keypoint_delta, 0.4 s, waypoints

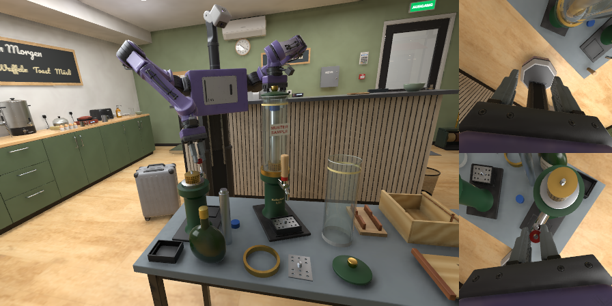R -134 250 770, 20 91 -36, -88 1 -48, 20. L 192 78 920, 0 100 -1, -95 -1 -32, 60. Base. Camera 498, -2 29 96, 100 7 0

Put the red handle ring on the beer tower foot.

R506509487482500491517500510 L500500500 B500500500
